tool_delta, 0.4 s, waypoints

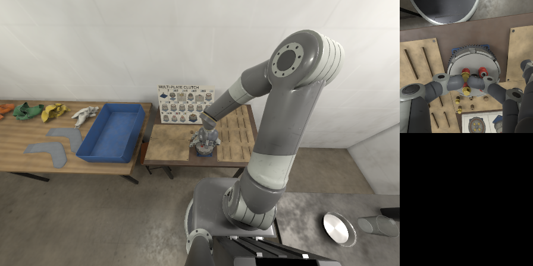R 48 762 409, 0 100 0, -98 0 20, 5, tips 0 -16 158, 30 104 172, 0 12 160, -30 103 172. Camera 874, 0 84 55, 100 0 0

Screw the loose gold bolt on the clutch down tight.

R498499500500500603495t500503498i500497502m500495497r500497502
